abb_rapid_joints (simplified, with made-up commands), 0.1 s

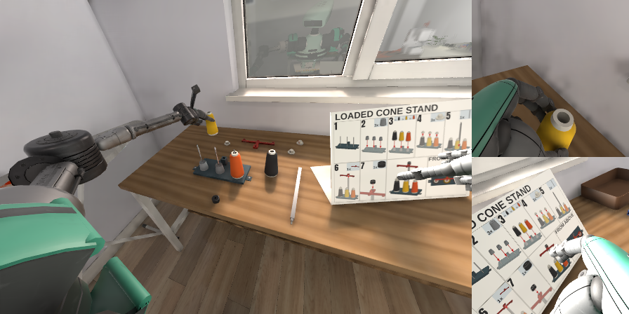R joints 71 57 -53 131 35 -80 119, 551 -129 237, 46 55 -70, 77 -64 1, 96, tips 15 -12 123, 23 106 124, 6 106 125, -10 40 66, -21 39 60. L joints 94 71 -91 70 41 -35 123, 698 582 171, 77 -18 -62, -24 -97 -1, 38, tips 15 -21 124, 24 -73 125, 6 -74 125, -10 -41 58, -22 -41 52. Torso joints 186. Base. Head 33 28. Camera 164 49 484, 63 47 -61, 53 -84 -11
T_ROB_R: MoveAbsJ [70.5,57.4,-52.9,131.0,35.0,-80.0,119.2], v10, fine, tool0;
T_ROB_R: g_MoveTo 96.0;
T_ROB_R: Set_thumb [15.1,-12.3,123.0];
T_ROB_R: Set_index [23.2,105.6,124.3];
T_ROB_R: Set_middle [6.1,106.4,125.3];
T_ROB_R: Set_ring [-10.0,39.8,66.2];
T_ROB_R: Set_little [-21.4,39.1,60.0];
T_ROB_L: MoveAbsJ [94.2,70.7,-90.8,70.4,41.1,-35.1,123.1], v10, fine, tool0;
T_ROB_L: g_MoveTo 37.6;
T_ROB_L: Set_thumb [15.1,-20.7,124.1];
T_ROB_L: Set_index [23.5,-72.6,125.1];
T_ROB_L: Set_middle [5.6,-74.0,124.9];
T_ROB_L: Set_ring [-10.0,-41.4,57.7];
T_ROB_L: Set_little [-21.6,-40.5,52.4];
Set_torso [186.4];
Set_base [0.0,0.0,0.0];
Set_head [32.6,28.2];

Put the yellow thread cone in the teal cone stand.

T_ROB_R: MoveAbsJ [70.5,57.4,-52.9,131.1,35.0,-80.1,119.2], v10, fine, tool0;
T_ROB_R: Set_thumb [14.9,-12.0,123.1];
T_ROB_R: Set_index [23.1,105.7,124.2];
T_ROB_R: Set_middle [6.0,106.4,125.3];
T_ROB_R: Set_ring [-10.6,39.6,66.8];
T_ROB_R: Set_little [-21.0,38.3,60.1];
T_ROB_L: MoveAbsJ [96.2,79.0,-88.5,85.7,39.7,-42.8,124.7], v800, fine, tool0;
T_ROB_L: g_MoveTo 22.8;
T_ROB_L: Set_thumb [17.2,-45.0,117.9];
T_ROB_L: Set_index [22.5,-61.3,122.8];
T_ROB_L: Set_middle [5.4,-60.5,120.9];
T_ROB_L: Set_ring [-10.0,-42.0,56.5];
T_ROB_L: Set_little [-21.4,-41.3,51.4];
